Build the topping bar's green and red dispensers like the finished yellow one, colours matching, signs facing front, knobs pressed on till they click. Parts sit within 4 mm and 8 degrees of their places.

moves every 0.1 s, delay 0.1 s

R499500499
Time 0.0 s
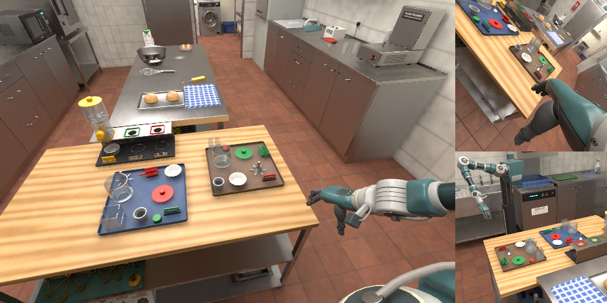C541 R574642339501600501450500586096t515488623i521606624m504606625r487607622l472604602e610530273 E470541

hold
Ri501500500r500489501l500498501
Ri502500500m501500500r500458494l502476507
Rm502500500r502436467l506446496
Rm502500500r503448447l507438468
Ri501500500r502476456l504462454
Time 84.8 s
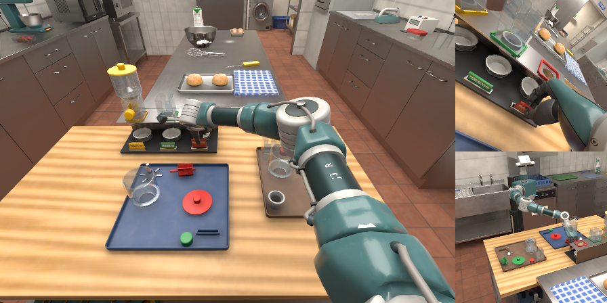C541 R472625412500600508501492600001t515538625i524554626m506555626r490541560l479540554e537559334 E470541

R500499498501500500500
hold
R499500499501500497500
R497501500501500494500
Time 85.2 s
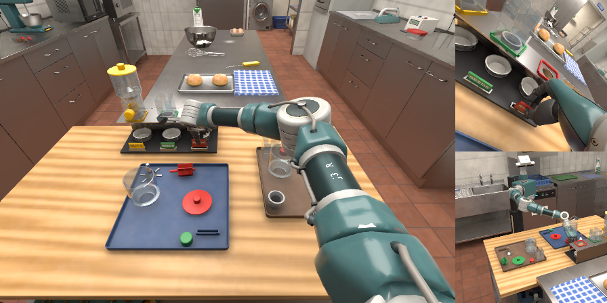C541 R473626412501600509501491600001t515538625i524554626m506555626r490541560l479540554e537559334 E470541

R495501500502499492500
R495501500502499491500
R497502500502499493500
R499503499
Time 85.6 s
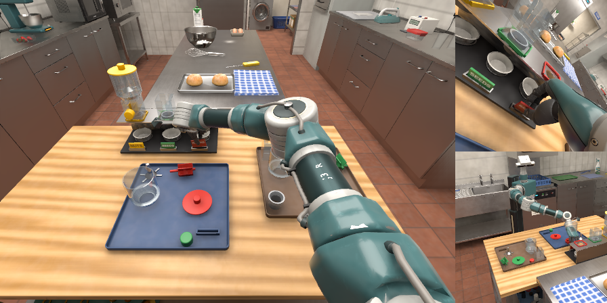C541 R471626413512599511499489599001t515538625i524554626m506555626r490541560l479540554e532559334 E470541

R501503499500500499500
R500503499
R498503498
R497502498499500501500
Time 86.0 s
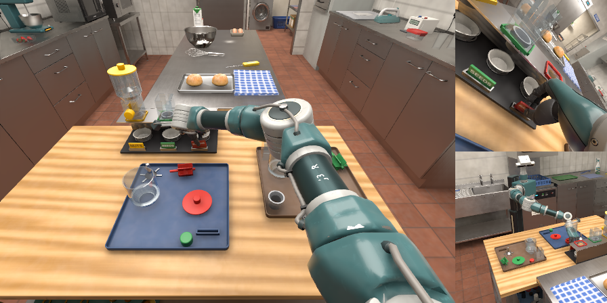C541 R471628413513598511498489599001t515538625i524554626m506555626r490541560l479540554e530559334 E470541

R500501499498500506500
R505502499499500513500
R506503499499500511500
R503504499
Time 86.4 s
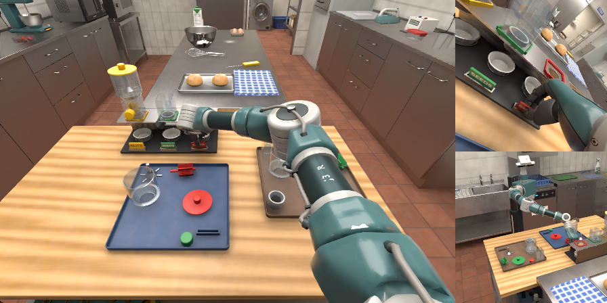C541 R472629413502600510499490600001t515538625i524554626m506554625r490541560l479540554e533560334 E470541

R498503499499500500500
hold
hold
Ri500497499
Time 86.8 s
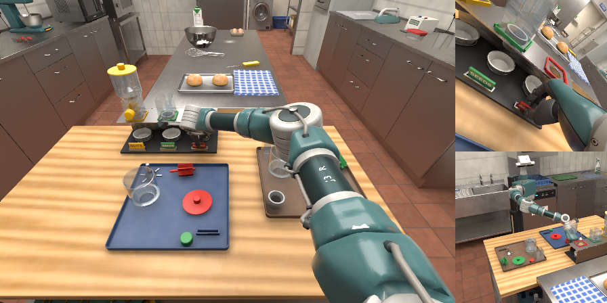C541 R472631413501600508499492600001t515538625i524554626m506554625r490541560l479540554e534561334 E470541

R500501499t501503499i500499500m500498499
Rt500499500i500501500m500501500
R500500498
Rt500498500i500502500m500502500
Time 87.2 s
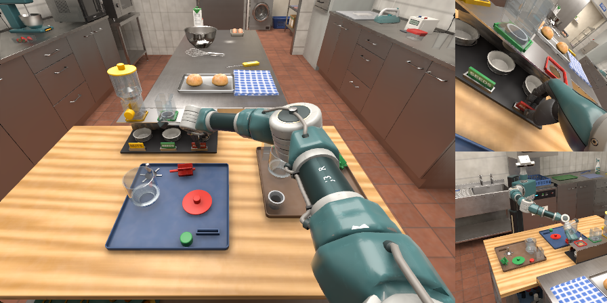C541 R472631414501600508499492600003t515537625i524555626m506555626r490541560l479540554e534562334 E470541

R500498498t500498500i500502500m500503500
R500491497t500496500i500504500m500504500
R500483494t500499500i500502500m500502500r500500502l500500502
R501481484501498500500t500494500i500507500m500506500r500498503
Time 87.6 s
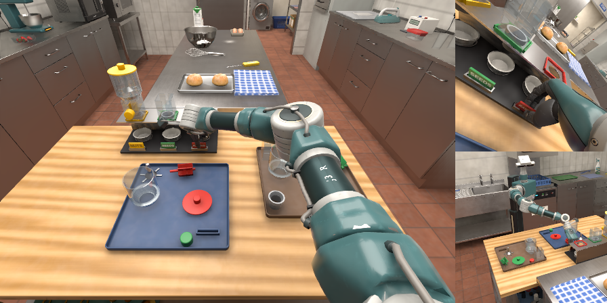C541 R472629413501600508499492600009t515534625i524558626m506559626r490541560l479540554e535561334 E470541

R502484473503496499500t500490500i500511500m500511500r500498503
R504488462505492498500t500485500i500516500m500515500r500499503l500500502
R504490454506488498500t500483500i500517500m500517500
R505492448507485498500t500482500i500518500m500518500l500500502
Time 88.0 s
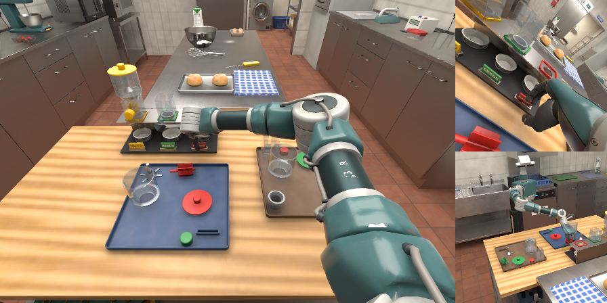C541 R473623401502599514491486599034t515523625i524572626m506571626r490539563l478540557e544556333 E470541

R507493446507484498500t500482500i500518500m500518500r500501502l500500502
R510492447506484497500t500482500i500518500m500518500
R514491451505484497500t500482499i499514500m500517500l501499502
R525489465504484497500t500485498i499513499m500515500e541493483
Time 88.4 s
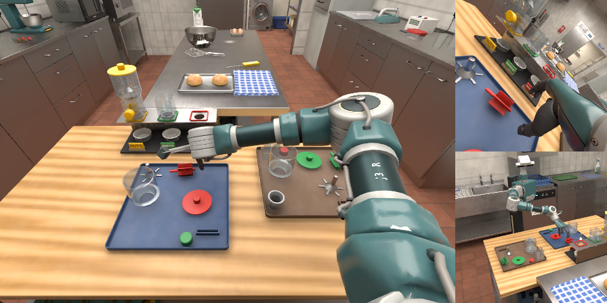C541 R476619381501597524469477592080t515500625i524595626m506594626r490540566l478540559e560554330 E470541

R535487481503484497500i500509498
R539488498503485497500
R537490509502486497500
R532489512501488497500
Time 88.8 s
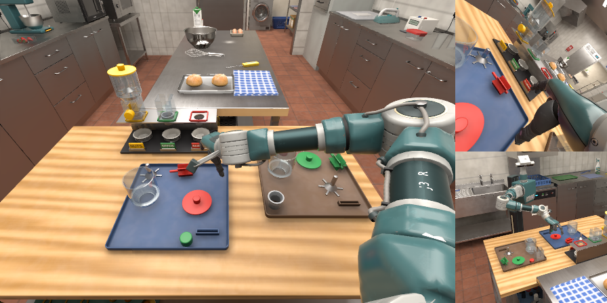C541 R490615375499595530448474582096t515488623i524606624m506606626r490540566l479539560e578552321 E470541

R528489508501490498500
R523491500501492498500
R518492494500493498500
R510495494500496499500
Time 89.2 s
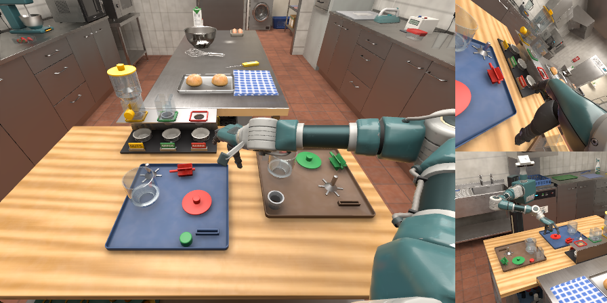C541 R501611378498595530437475573096t515488623i524606624m506606626r490540566l479539560e590552312 E470541

hold
hold
hold
hold
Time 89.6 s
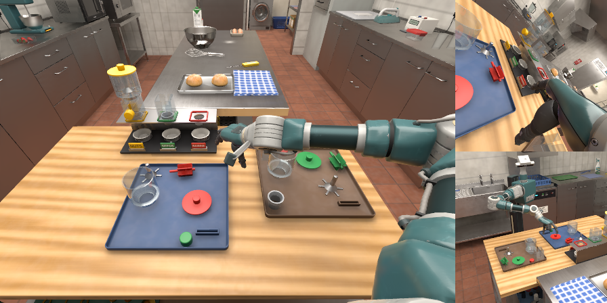C541 R503610377498595530435476572096t515488623i524606624m506606626r490540566l479539560e593553310 E470541

hold
R500499498
R501499497
hold
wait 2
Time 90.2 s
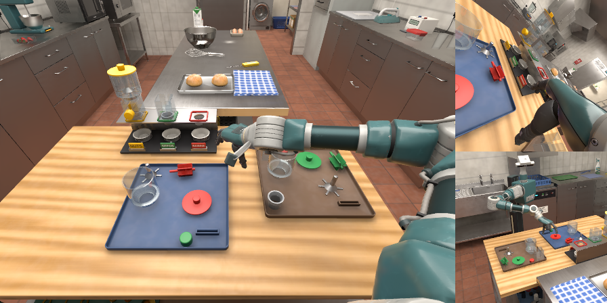C541 R503610376498595530435476572096t515488623i524606624m506606626r490540566l479539560e593553310 E470541

hold
B497497503
B492492507
B486487512
B481483515
B477478519
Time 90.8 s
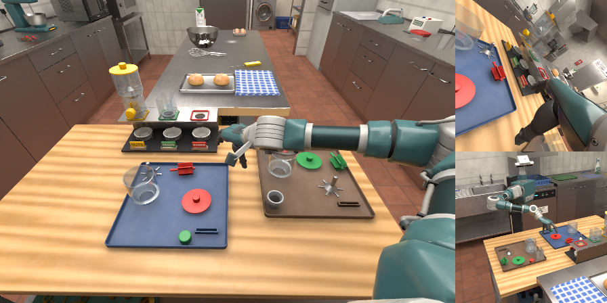C541 R504610376498595530435476572096t515488623i524606624m506606626r490540566l479539560e594553309 E470541

B473474523
R500499499 B469470527
B465466530
B461462533
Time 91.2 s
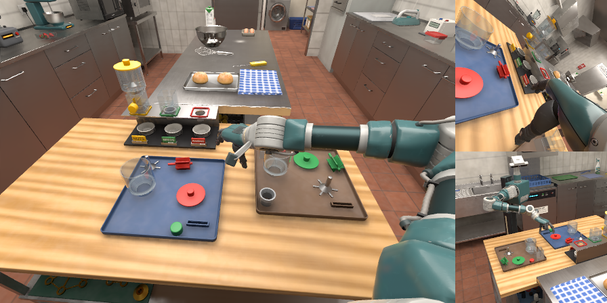C541 R504610376498595530435476572096t515488623i524606624m506606626r490540566l479539560e594553309 E470541

B458458536
B456456539
B454453541
B451451543
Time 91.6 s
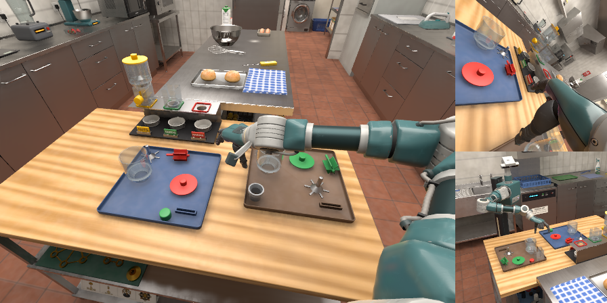C541 R504610377498595530435476572096t515488623i524606624m506606626r490540566l479539560e594553309 E470541

B449449545
B448448546
B447446546
B446446547
